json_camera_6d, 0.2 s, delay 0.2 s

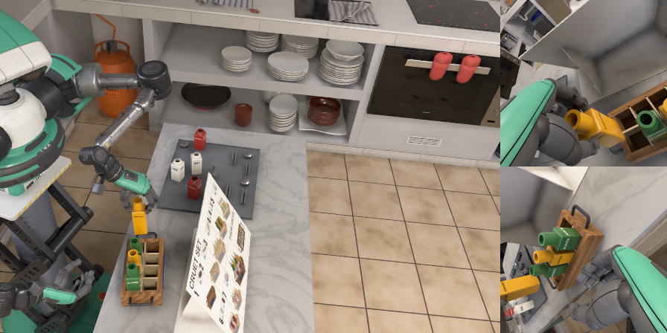R -454 280 1285, 30 -55 78, 56 76 32, 30, tips 15 24 125, 21 70 125, 4 69 125, -12 70 122, -28 72 109. L -325 123 1383, -8 74 67, -99 3 -15, 32, tips 16 -22 124, 24 -69 125, 7 -70 125, -10 -43 56, -22 -42 50. Base. Camera 1232, 9 -75 -66
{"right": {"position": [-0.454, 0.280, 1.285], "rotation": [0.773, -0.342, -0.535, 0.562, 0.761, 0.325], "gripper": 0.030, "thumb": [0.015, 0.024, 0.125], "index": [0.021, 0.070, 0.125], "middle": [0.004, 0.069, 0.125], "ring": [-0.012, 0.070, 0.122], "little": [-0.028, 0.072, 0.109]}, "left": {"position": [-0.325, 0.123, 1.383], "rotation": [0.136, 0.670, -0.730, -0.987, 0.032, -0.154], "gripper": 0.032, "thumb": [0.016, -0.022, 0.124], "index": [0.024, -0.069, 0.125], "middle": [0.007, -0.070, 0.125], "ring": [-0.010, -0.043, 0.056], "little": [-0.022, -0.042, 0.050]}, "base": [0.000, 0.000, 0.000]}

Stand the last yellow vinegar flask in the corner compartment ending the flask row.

{"right": {"position": [-0.454, 0.280, 1.286], "rotation": [0.773, -0.341, -0.535, 0.561, 0.761, 0.325], "gripper": 0.030, "thumb": [0.015, 0.024, 0.124], "index": [0.021, 0.070, 0.125], "middle": [0.004, 0.069, 0.125], "ring": [-0.012, 0.070, 0.122], "little": [-0.028, 0.071, 0.109]}, "left": {"position": [-0.336, 0.162, 1.390], "rotation": [0.097, 0.664, -0.741, -0.992, 0.000, -0.129], "gripper": 0.017, "thumb": [0.019, -0.048, 0.116], "index": [0.022, -0.056, 0.122], "middle": [0.006, -0.057, 0.121], "ring": [-0.011, -0.042, 0.057], "little": [-0.021, -0.041, 0.051]}, "base": [0.000, 0.000, 0.000]}
